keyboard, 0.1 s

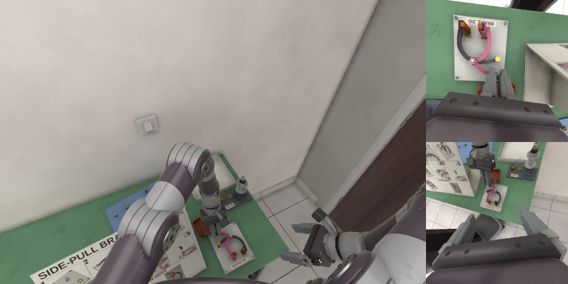R 236 654 240, -55 75 36, 62 7 78, 94. L 10 843 342, 11 94 -33, -94 -1 -33, 10. Base. Camera 908, 0 70 72, 100 0 0

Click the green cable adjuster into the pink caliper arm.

L> a1 r4 w1 q1 z16
